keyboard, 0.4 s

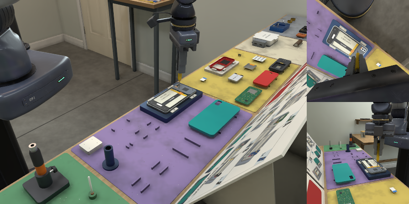R 79 349 715, 0 100 0, -20 0 98, 11. Base. Camera 449, -1 55 83, 100 1 0

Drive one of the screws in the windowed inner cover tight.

> a1 w2 q50 x11
